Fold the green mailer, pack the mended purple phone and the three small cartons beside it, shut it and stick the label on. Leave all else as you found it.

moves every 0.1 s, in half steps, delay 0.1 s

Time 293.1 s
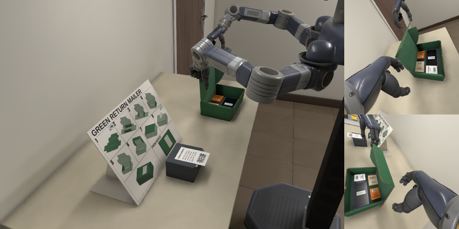C531 R554619619505597476407496462065t515507624i524587625m506587625r490540566l479539560e651585651 L529625540517598509520506402057t515489625i524417626m506417625r490460566l478461559e563584443

L471478576500486488500e454504573
L478484587500494496500i500499500m500499500e459492580
L489488566500498500500e473492561
L500494528
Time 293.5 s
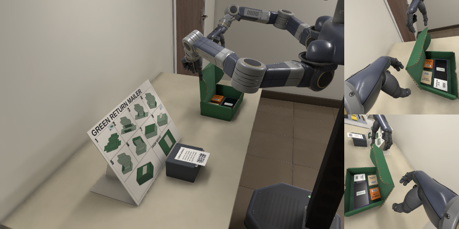C531 R554619619505597476407496462065t515507624i524587625m506587625r490540566l479539560e651585651 L524622557523597510526504404064t515493625i524413626m506413625r490460566l478461559e555583458

hold
hold
hold
hold
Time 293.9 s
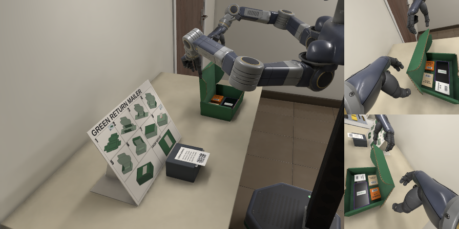C531 R554619619505597476407496462065t515507624i524587625m506587625r490540566l479539560e651585651 L524621557522597510526504404064t515493625i524413626m506413625r490460566l478461559e555583459

L500500500
R502502501
R503500499
hold
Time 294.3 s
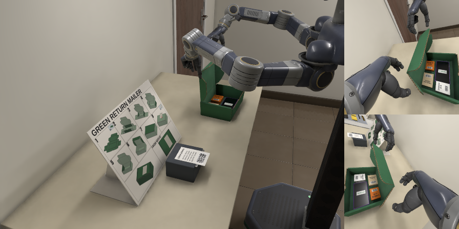C531 R554619619505597476407496462065t515507624i524587625m506587625r490540566l479539560e651585651 L524622557522597510526504404064t515493625i524413626m506413625r490460566l478461559e555583459

hold
hold
R497522489503496499500 L502528508496506502500
R491542480507494497500 L503556518492512502500
R488552477505494496500 L510566522495510501500e486524527
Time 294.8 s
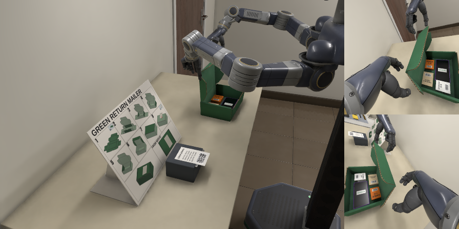C531 R553624617507597478408498460065t515507624i524587625m506587625r490540566l479539560e649587650 L525628559522597507522502402064t515493625i524413626m506413625r490460566l478461559e554586462

R490550478504494498500 L515560518497502501500t500498500i500503500m500503500
R498550476 L520536510500488496500t500497500i500501500m500502500
R503546476500502500500t500503500i500497500m500497500e496518500 L520510502503474490500t500498500i500502500m500503500
R506528482494514499500t500504500m500498500r500500499l500500499 L515498498503468488500t500497500i500504500m500503500
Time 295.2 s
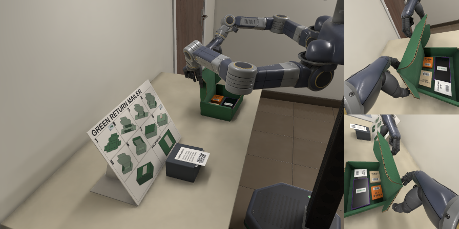C531 R551634613509598480409500458065t515507624i524587625m506587625r490540566l479539560e646590650 L527636562524597507527500404061t515491625i524415626m506415625r490460566l478461559e553588463

R508506486490526497500t500503500i500496500m500497500r500501500l499500500 L514498499504466486500t501499500i500501500m500501500
R509500489487532495500t500502500i500498500m500499500r500501500l499500500 L515498502505466487500t501494500i500502500m500503500r500500498l501500499
R509498489487532495500t501506500i500497500m500497500r500500498l500500499 L519500500506470490500i500502500r500500497l501500497e511480481
R510498487487532495500t501508500i500497500m500497500r500500497l501501497e517480503 L527500493513478498500t502494499m500504499r500500497e517480471
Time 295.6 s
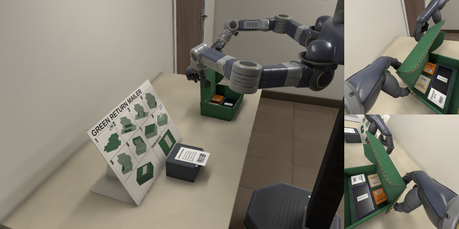C531 R553637610507595469402500479058t514510624i524582625m506584625r490541565l478539559e650590651 L531636562531593518552499415054t513487625i524418626m506419626r490460564l479460558e556584457

R512500484488532497500t502506500i500497500m500497500 L534502485518488509500t502495499i500504499m500504499r500500497l500500498
R522500483492522509500t502507500i500496500m500496500r500500497l501501497 L540506480522496518500t502495499i500504499m500504499r500500497l500500498
R532502482497512521500r500500497 L540510480524502522500t502495500i500504500m500504500r500500497l500500498
R539508481499504530500t502506500i500496500m500496500l500500498 L539512481525506524500t502495500i500504500m500504500l500499498
